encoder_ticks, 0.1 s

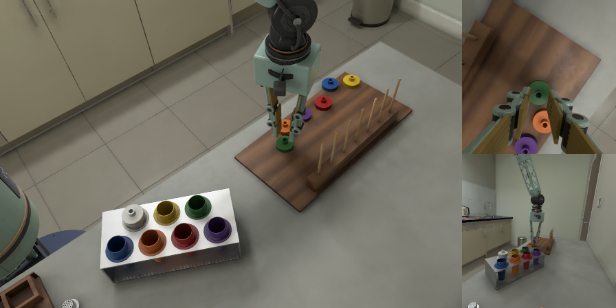R joints 35 50 98 0 33 -55, 692 -471 876, 0 0 -100, -34 94 0, 29. Torso joints 173. Base. Camera 174 -884 1633, 39 48 -79, 70 -71 -9
2452,2613,3163,2049,2418,1417,29,173,0,0,2048

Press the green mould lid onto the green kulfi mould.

2452,2622,3165,2050,2407,1416,29,173,0,0,2048
